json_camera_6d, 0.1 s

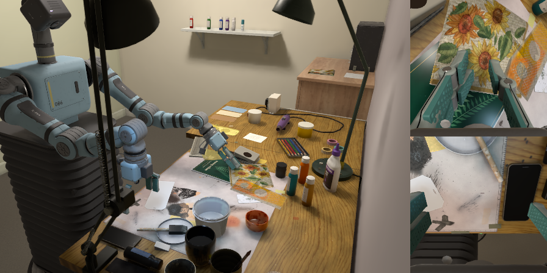R -199 197 954, 0 91 41, -45 37 -81, 120. L 122 113 1278, 63 77 2, 14 -9 -99, 27. Camera 670, 1 -91 -42
{"right": {"position": [-0.199, 0.197, 0.954], "rotation": [0.893, 0.191, -0.408, -0.450, 0.368, -0.813], "gripper": 0.120}, "left": {"position": [0.122, 0.113, 1.278], "rotation": [0.761, -0.626, 0.170, 0.144, -0.093, -0.985], "gripper": 0.027}}

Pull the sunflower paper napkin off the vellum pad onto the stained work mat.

{"right": {"position": [-0.199, 0.197, 0.954], "rotation": [0.893, 0.190, -0.408, -0.450, 0.368, -0.813], "gripper": 0.120}, "left": {"position": [0.105, 0.114, 1.278], "rotation": [0.763, -0.623, 0.171, 0.144, -0.093, -0.985], "gripper": 0.026}}
